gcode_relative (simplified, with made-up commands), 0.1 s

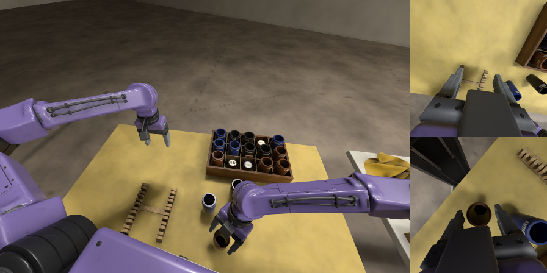R 225 -3 101, -35 20 -91, 49 87 0, 72. L 442 320 222, -1 0 -100, 20 -98 0, 72. Base. Head 18 49. Camera 125 24 702, 63 20 -75, 30 -95 0

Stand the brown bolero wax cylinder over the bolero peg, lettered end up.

T1 G91 G1 X0.0 Y0.0 Z0.0 A0.0 B0.0 C0.0 S49.3
